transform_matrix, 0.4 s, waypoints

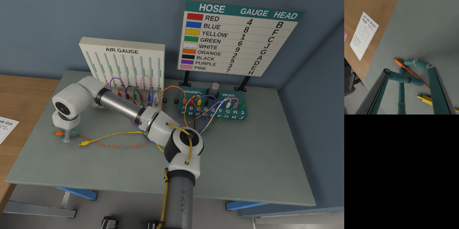R 526 250 16, 1 51 -86, -2 -86 -51, 43, tips 0 53 154, 13 7 200, -13 7 200. Base. Camera 236 -191 692, 54 -1 -84, 7 -100 6
matrix: 1.000 -0.023 0.014 0.526 -0.027 -0.858 0.513 0.250 0.000 -0.513 -0.858 0.016; gripper: 0.043; thumb: 0.000 0.053 0.154; index: 0.013 0.007 0.200; middle: -0.013 0.007 0.200
base: 0.000 0.000 0.000

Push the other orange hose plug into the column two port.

matrix: 1.000 -0.024 0.014 0.527 -0.028 -0.859 0.511 0.250 0.000 -0.511 -0.860 0.013; gripper: 0.031; thumb: 0.000 0.054 0.154; index: -0.005 0.002 0.196; middle: 0.007 0.001 0.195
